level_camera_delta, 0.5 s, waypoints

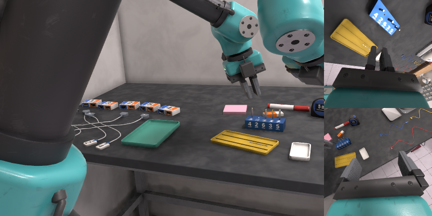R 292 147 592, 62 57 55, 68 -3 -73, 94. L 225 258 900, 30 95 2, 95 -30 3, 13. Camera 389, -3 30 95, 100 8 0

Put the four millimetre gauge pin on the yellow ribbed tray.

L504525543559547519500
